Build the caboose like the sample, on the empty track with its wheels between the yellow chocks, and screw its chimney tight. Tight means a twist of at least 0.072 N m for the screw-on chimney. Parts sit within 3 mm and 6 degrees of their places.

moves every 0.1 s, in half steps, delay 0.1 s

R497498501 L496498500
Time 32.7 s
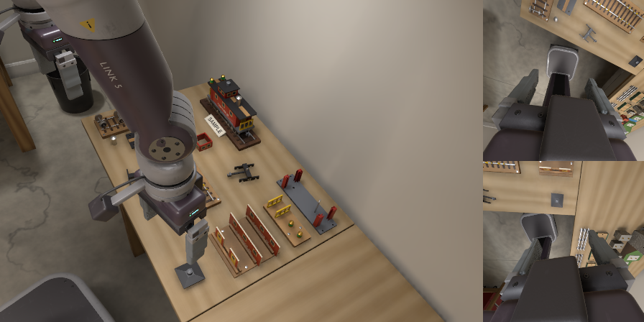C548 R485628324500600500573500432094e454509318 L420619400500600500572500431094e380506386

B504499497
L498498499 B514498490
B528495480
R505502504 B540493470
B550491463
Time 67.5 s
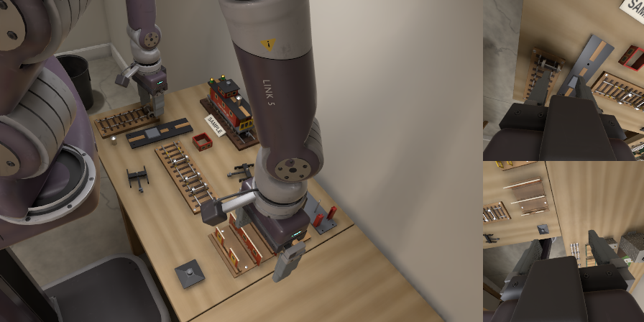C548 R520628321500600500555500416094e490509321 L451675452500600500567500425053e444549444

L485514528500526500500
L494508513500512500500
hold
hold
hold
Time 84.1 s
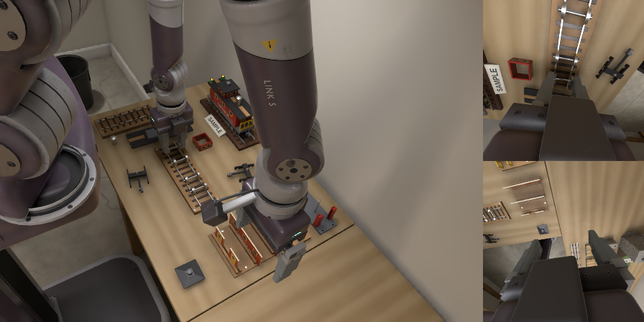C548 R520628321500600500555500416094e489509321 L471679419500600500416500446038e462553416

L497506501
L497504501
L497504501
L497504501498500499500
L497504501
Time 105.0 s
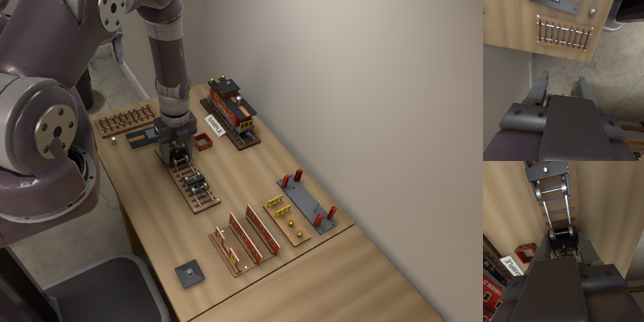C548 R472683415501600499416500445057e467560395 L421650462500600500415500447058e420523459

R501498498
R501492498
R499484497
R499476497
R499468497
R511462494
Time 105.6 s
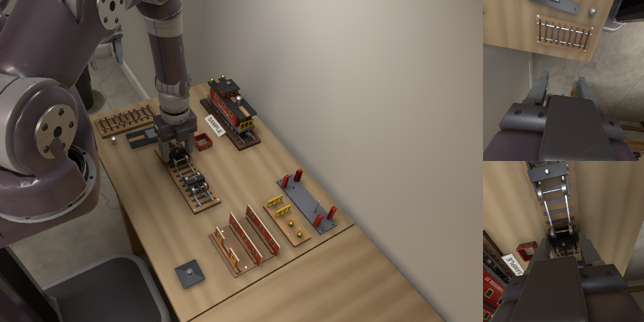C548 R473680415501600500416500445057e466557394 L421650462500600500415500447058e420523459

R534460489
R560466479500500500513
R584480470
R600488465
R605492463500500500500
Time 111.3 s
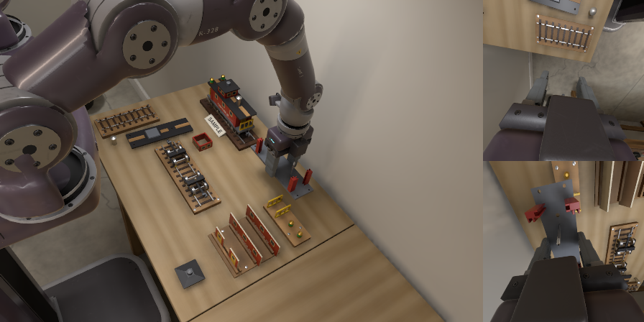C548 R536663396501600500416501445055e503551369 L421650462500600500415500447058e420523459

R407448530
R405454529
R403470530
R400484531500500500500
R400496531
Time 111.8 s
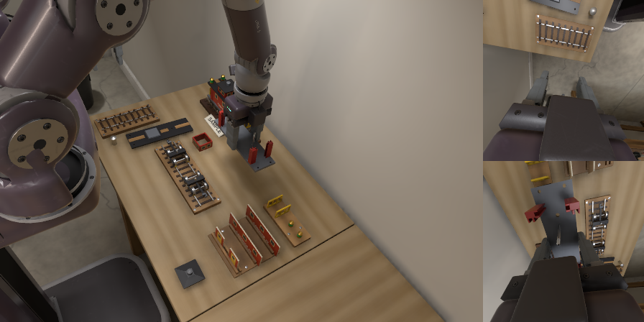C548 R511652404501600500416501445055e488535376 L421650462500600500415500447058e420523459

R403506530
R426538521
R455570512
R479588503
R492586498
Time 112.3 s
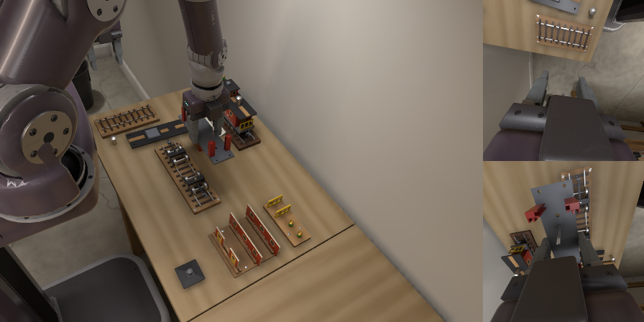C548 R490660411501600500416501445055e477540385 L421650462500600500415500447058e420523459

R499568497
R499544497
R499522497
hold
hold
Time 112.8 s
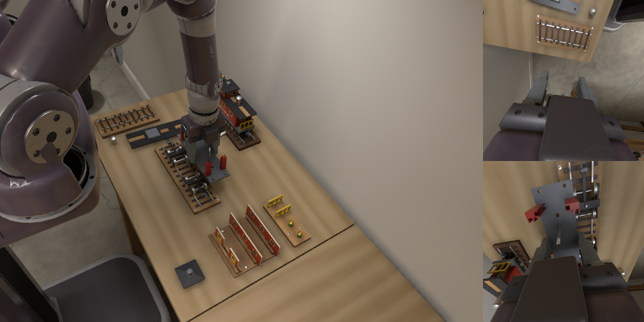C548 R490676411500600500416501445055e479553389 L421650462500600500415500447058e420523459

hold
hold
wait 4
R484498486
R469498477
R462498473
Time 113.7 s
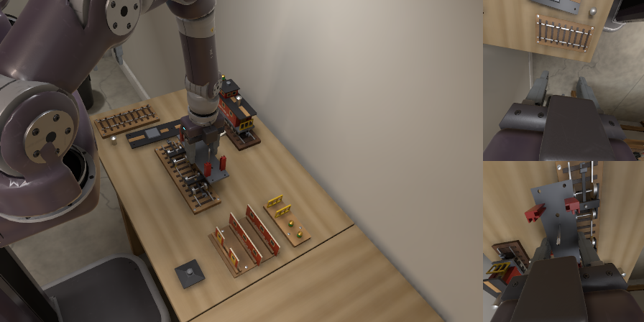C548 R488676410500600500416501445055e478553389 L421650462500600500415500447058e420523459

R462498473
R469500477
R479500484
R489500491
R495498496
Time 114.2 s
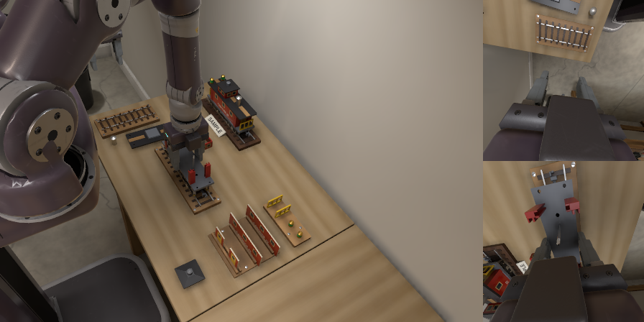C548 R480676404501600501416501445055e474552390 L421650462500600500415500447058e420523459

hold
hold
hold
R499500497
R499504497
R501504498
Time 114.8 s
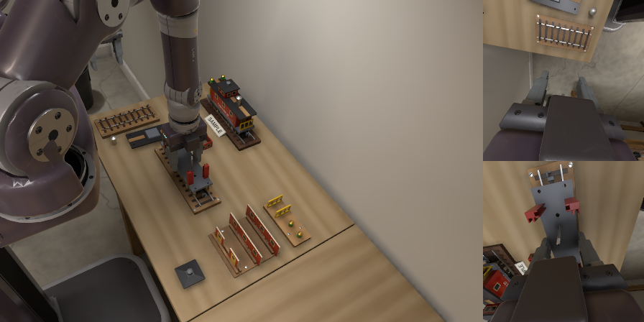C548 R479677404500600500416501445055e474552390 L421650462500600500415500447058e420523459

R501502498
R499502497
R499504497
R499504497
R499504497
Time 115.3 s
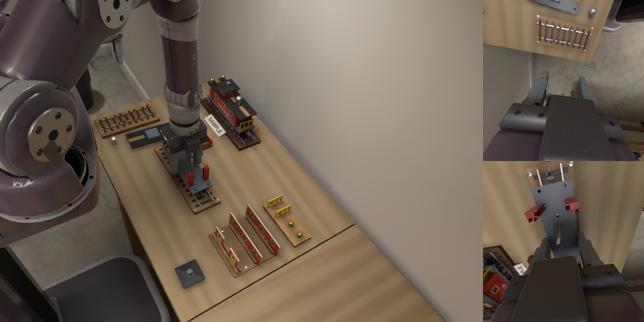C548 R480679404500600500416501445055e474554390 L421650462500600500415500447058e420523459

hold
R499496497
hold
hold
hold
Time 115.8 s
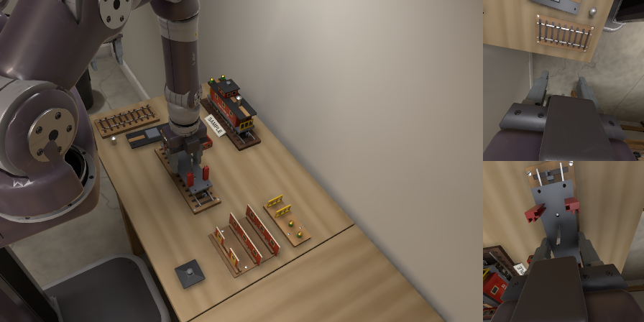C548 R479679404500600500416501445055e474554390 L421650463500600500415500447058e420523459

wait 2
R500500496500500500510
hold
R501498498
hold
R499492497
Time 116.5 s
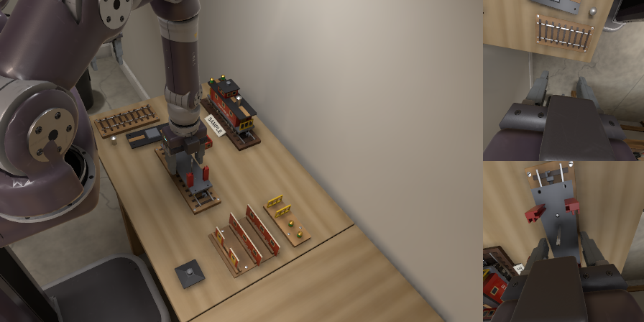C548 R480679404500600500416500445065e474554390 L421650462500600500415500447058e420523459

R499480497
R499464497
R500450500
R499442497
R499438497
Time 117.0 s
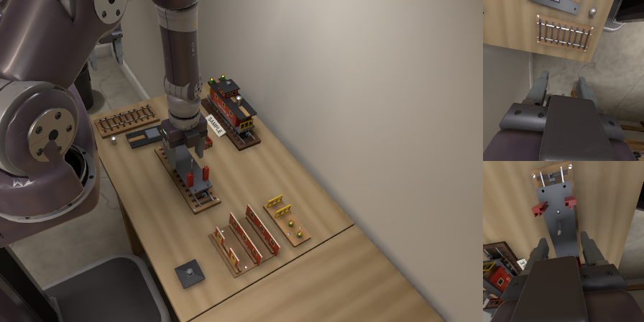C548 R480672404501600501416501445065e473547389 L421650462500600500415500447058e420523459

R512442488
R533454467
R555470448499502502460
R570486433
R578496426
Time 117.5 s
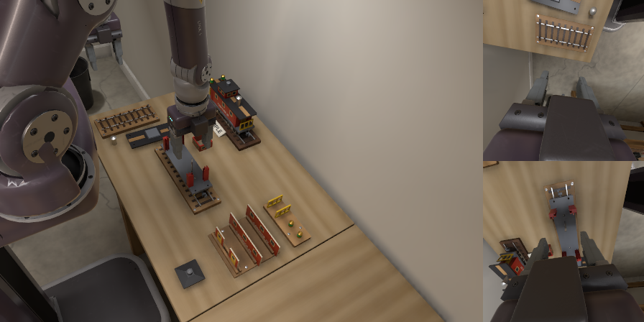C548 R486659398500600501416500446063e477535381 L421650462500600499415500447058e420523459

R579500424
R577506423499500497500
R576514425
R575526427
R574538431
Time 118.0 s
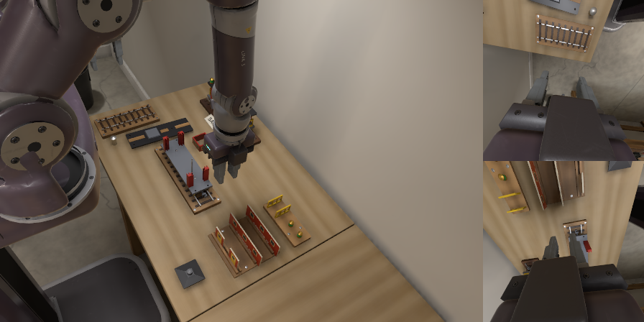C548 R507660379500600500416500446025e494536367 L421650462500600500415500447058e420523459

R569546432
R564546437
R553540447
R537530462
R522518477
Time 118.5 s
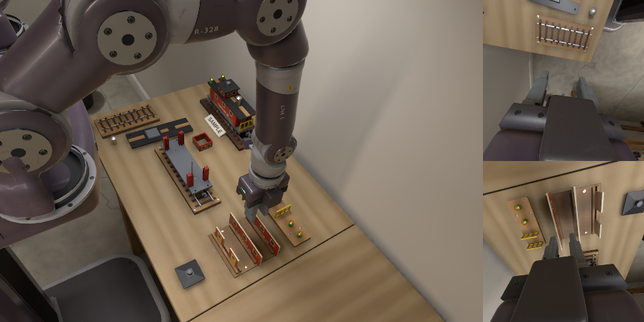C548 R525671363500600500416500446025e508547354 L421650462500600500415500447058e420523459

R509508489
hold
hold
hold
B496500500
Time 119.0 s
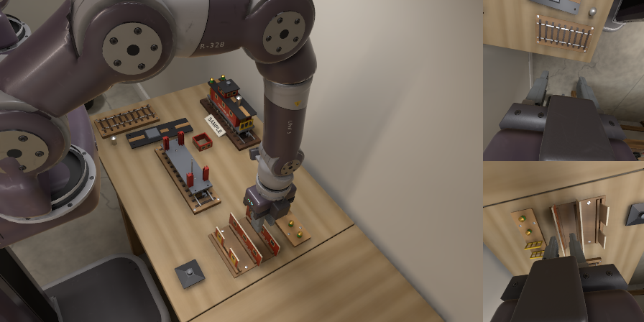C548 R528673361501600500416500446025e510550352 L421650462500600500415500447058e420523459

B485501502
B473501503
B470501503
B479501502
hold
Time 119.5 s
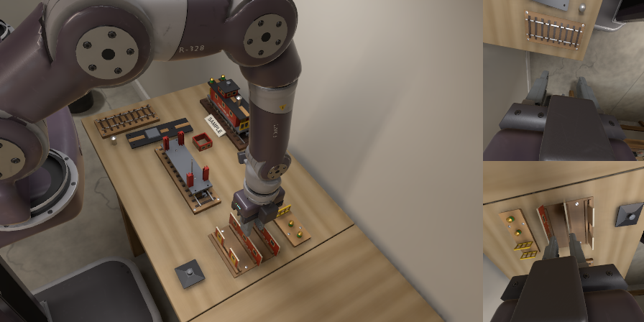C548 R520673357501600500416501445025e503549348 L413650458500600500416500446058e411523455

R512506508
hold
hold
hold
hold
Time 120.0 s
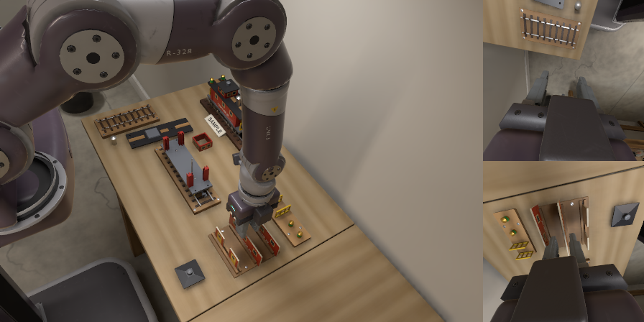C548 R520674357500600500416500445025e501550348 L412650458500600499416499446058e410523454

hold
hold
hold
hold
hold
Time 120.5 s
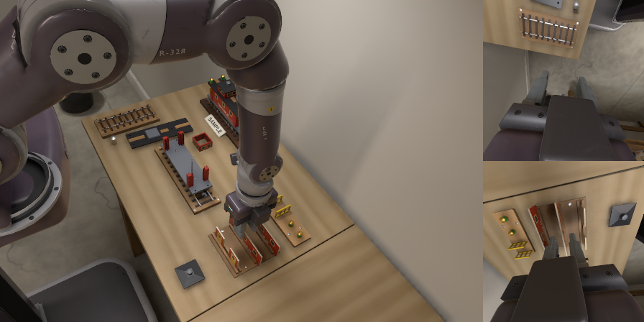C548 R519674356501600500416500445025e501550347 L411650457500600500416500446058e409523454

hold
hold
hold
hold
hold
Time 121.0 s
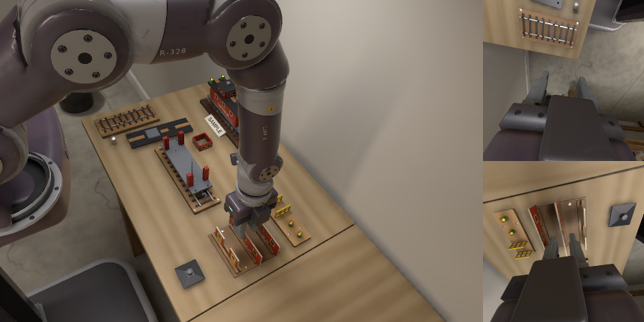C548 R518673356501600500416501445025e501550347 L411650457500600500416500446058e409523454

hold
hold
hold
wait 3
R502518496
R504538495
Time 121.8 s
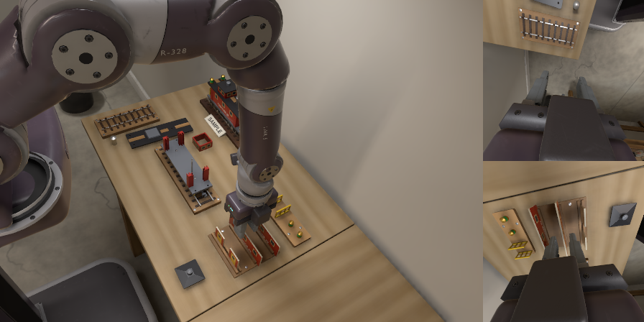C548 R519674356501600500416501445025e501550347 L411650457500600500416500446058e409523454

R502540496
R501528498
R498514499
hold
hold
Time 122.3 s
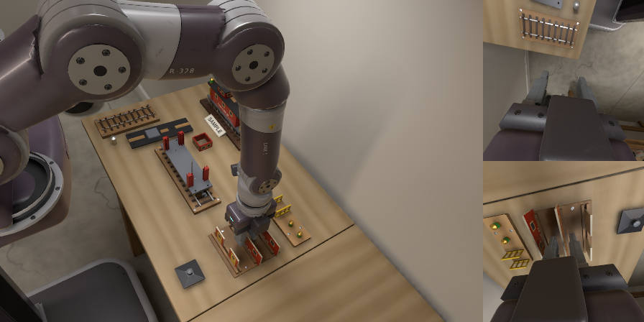C548 R519682356501600500416500445025e503558348 L411650457500600500416500446058e409523454

hold
R499498497500500500475
hold
hold
hold
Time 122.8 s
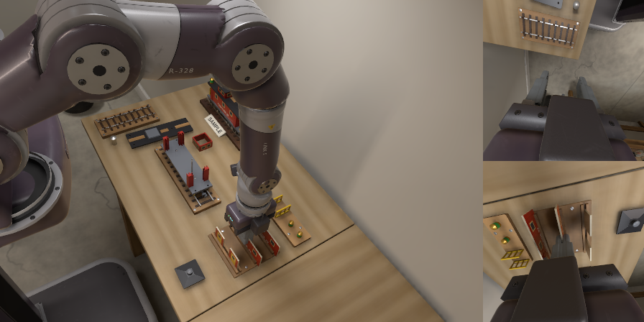C548 R519682356501600500416500445002e503557348 L411650457500600500416500446058e409523454

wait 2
R498494499
R498490499
R500486500
R500478500
R500458500
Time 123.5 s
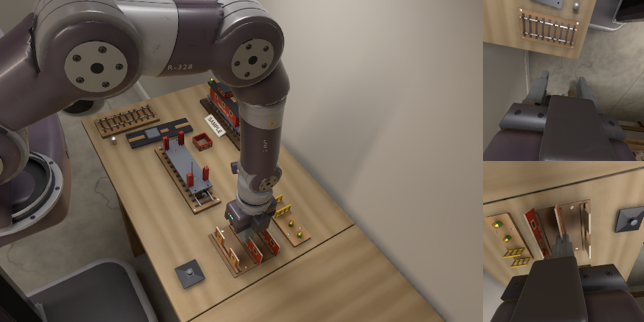C548 R519679356501600500416500445002e503556348 L411650457500600500416500446058e409523454

R497440501500494500500
R488430516500468500500
R478428534500440500500
R471440544499424502500
R468454547501416503500
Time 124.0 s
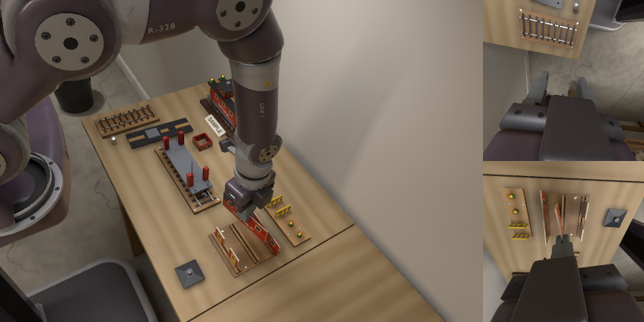C548 R516663361502600500436501423002e497542349 L411650457500600500416500446058e409523454

R467462549501414503500
R469464548499416502500
R468468547499414502500
R468478547501414503500
R467486549502414501500
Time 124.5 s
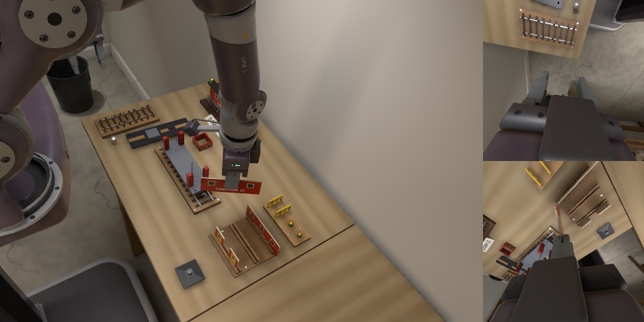C548 R507654374500600500509500400002e488533356 L411650457500600500416500446058e409523454

R469494548502416501500
R468496547502414501500
R468498547502414501500
R468498547500416500500
R468500547500416500500
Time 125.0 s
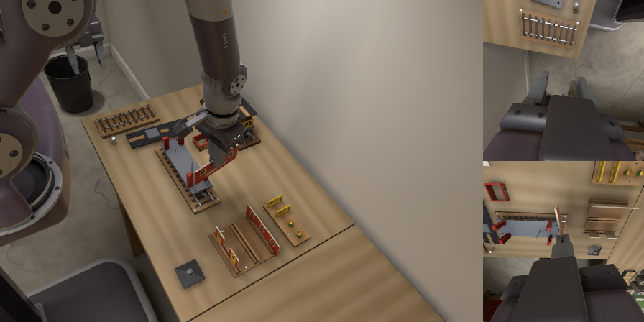C548 R499653387500600500577500437002e480532364 L411650457500600500416500446058e409523454

R468500547502416501500
R468498547501414503500
R470498546502414501500
R468500545502416501500
R472506542500422500500
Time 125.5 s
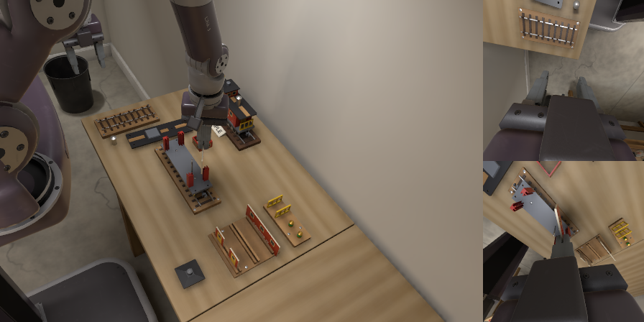C548 R490653400500600500599500511002e473534372 L411650457500600500416500446058e409523454

R474512537500430500500
R482522525502450501500
R490526513502472501500
R497518503502488501500
R498506499
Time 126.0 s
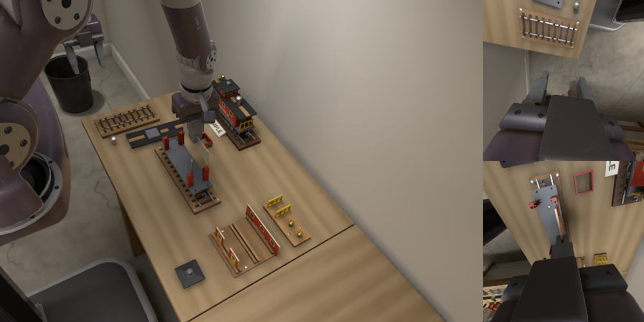C548 R485658407500600499584501555002e470540378 L411650457500600500416500446058e409523454

hold
hold
hold
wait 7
R497500497
R495502496501500498500
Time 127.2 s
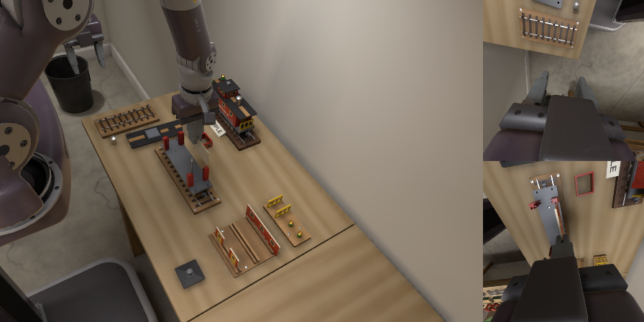C548 R485658408499600500584501555002e470540378 L411650457500600500416500446058e409523454

R495504497
R496504498
R499506497
hold
R501504498
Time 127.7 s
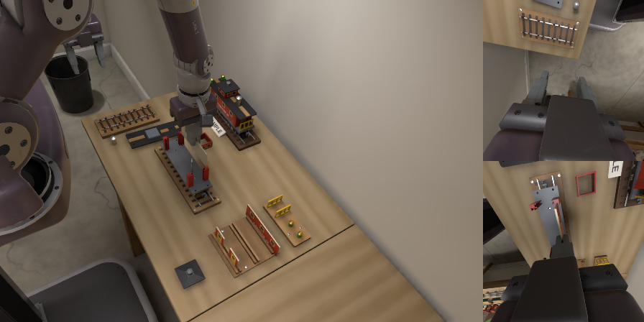C548 R484660407500600500584500555002e469541379 L411650457500600500416500446058e409523454

R499506497
R499508497
R499510497
R499510497
R499508497
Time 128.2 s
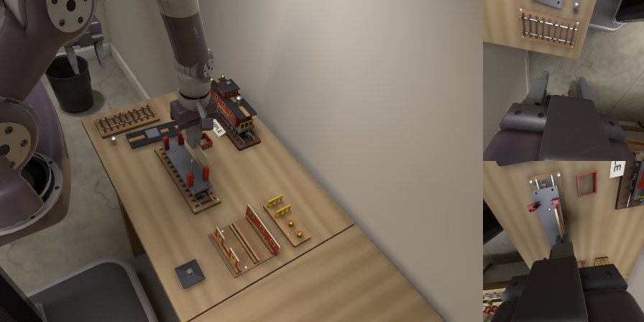C548 R484662407500600500584500555002e470543380 L411650457500600500416500446058e409523454

R499508497
R499510497
R499510497
R499510497
R499508497
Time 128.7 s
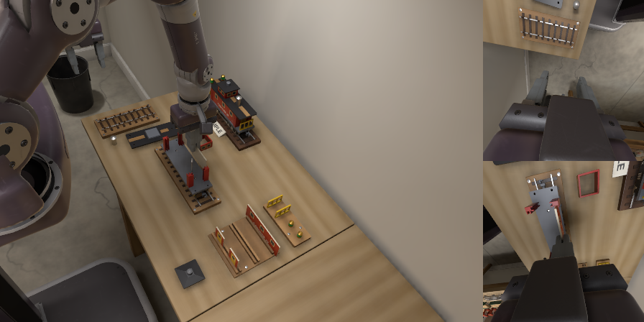C548 R484665408500600500584500555002e470546380 L411650457500600500416500446058e409523454

R499508497
R500510496
R500510496
R499510497
R499510497
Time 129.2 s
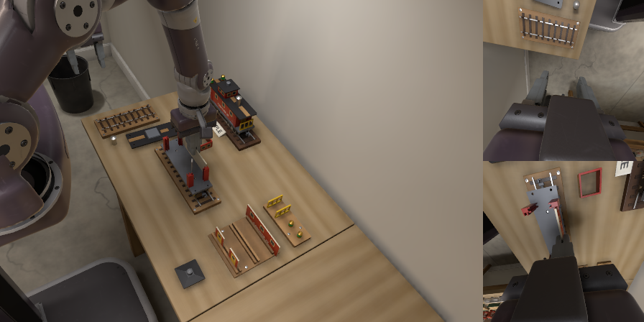C548 R484668407500600500584500555002e471548381 L411650457500600500416500446058e409523454

R499510497
R499508497
R499506497
hold
R499498497
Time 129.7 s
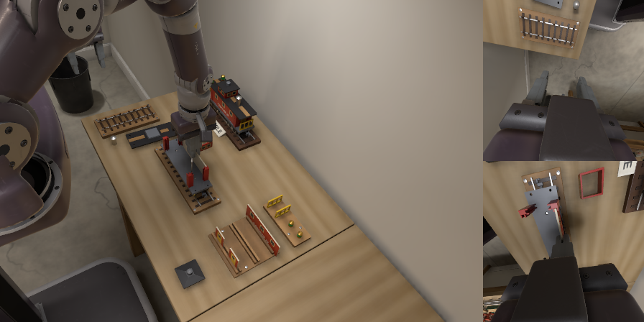C548 R484671408500600501584500555002e471550382 L411650457500600500416500446058e409523454

hold
hold
hold
hold
hold
R500498496500500500511
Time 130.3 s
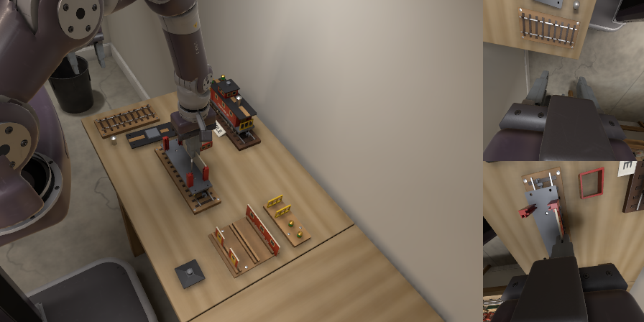C548 R484671408500600500584500555002e471550382 L411650457500600500416500446058e409523454

hold
hold
R499492497
R499482497
R500472500
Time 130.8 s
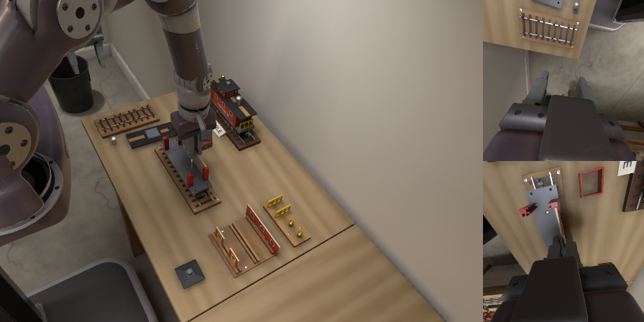C548 R484670407500600500584500555013e471550382 L411650457500600500416500446058e409523454

R501464498
R511458485
R527454470500500500511
R548466449
R565486431
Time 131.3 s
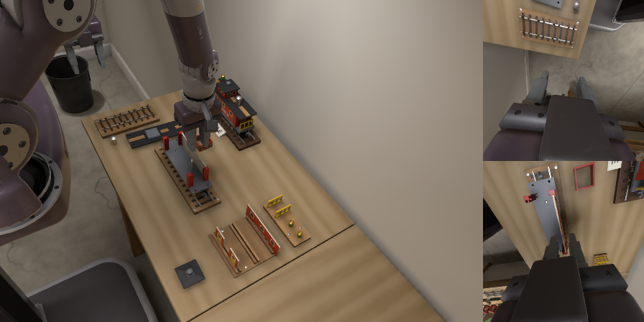C548 R488659404500600500584499555024e471541378 L411650457500600500416500446058e409523454

R574498420
R577502419
R574512420
R574526422
R571536423498500499500
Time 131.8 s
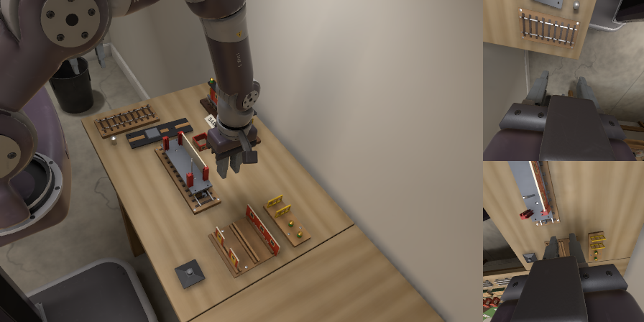C548 R508661384500600500584500555024e486540365 L411650457500600500416500446058e409523454

R570540424
R568540428
R561538434
R546534448
R528530467
